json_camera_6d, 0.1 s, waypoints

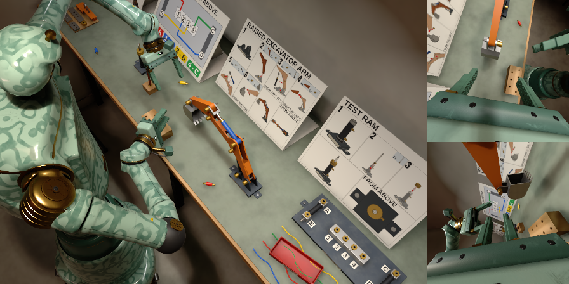R -168 -89 1348, 37 -70 61, 16 70 70, 24. L -156 -219 1410, 33 81 48, -79 52 -33, 86. Base. Camera 1267, 0 -54 -84
{"right": {"position": [-0.168, -0.089, 1.348], "rotation": [0.913, 0.161, -0.376, 0.164, 0.697, 0.698], "gripper": 0.024}, "left": {"position": [-0.156, -0.219, 1.410], "rotation": [0.520, 0.265, -0.812, -0.787, 0.518, -0.335], "gripper": 0.086}, "base": [0.000, 0.000, 0.000]}

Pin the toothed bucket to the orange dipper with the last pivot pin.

{"done": true}
